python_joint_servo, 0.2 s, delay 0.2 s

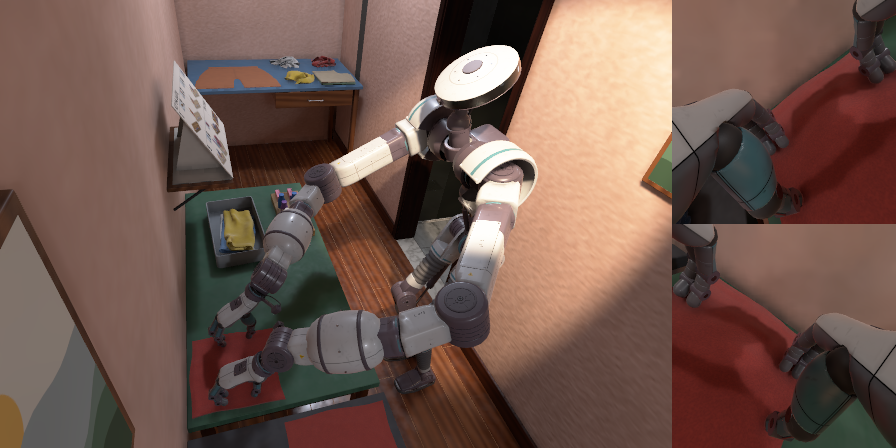R joints 88 -2 -84 56 34 -64 66, 868 227 22, 1 1 -100, 100 5 1, 60, tips 21 18 153, 30 98 155, 6 98 155. L joints 96 52 -97 71 72 -34 23, 877 417 22, 1 0 -100, -99 12 -1, 60, tips 21 -18 153, 30 -98 155, 5 -98 154. Torso joints 497. Base. Camera 861 1038 1110, -27 -74 -62, -96 29 7
right.servo_j([1.544, -0.042, -1.465, 0.975, 0.591, -1.116, 1.145])
right.gripper.move(0.060)
right.move_thumb(0.021, 0.018, 0.153)
right.move_index(0.030, 0.098, 0.155)
right.move_middle(0.006, 0.098, 0.155)
left.servo_j([1.676, 0.905, -1.694, 1.248, 1.259, -0.590, 0.408])
left.gripper.move(0.060)
left.move_thumb(0.021, -0.018, 0.153)
left.move_index(0.030, -0.098, 0.155)
left.move_middle(0.005, -0.098, 0.154)
torso.move(0.497)
base.move(0.000, 0.000, 0.000)

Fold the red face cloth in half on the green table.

right.servo_j([1.550, -0.043, -1.472, 0.971, 0.600, -1.113, 1.147])
right.gripper.move(0.045)
right.move_thumb(0.022, 0.021, 0.153)
right.move_index(0.030, 0.095, 0.155)
right.move_middle(0.006, 0.095, 0.154)
left.servo_j([1.676, 0.903, -1.693, 1.245, 1.261, -0.590, 0.406])
left.gripper.move(0.055)
left.move_thumb(0.021, -0.021, 0.153)
left.move_index(0.030, -0.094, 0.155)
left.move_middle(0.006, -0.095, 0.154)
torso.move(0.495)
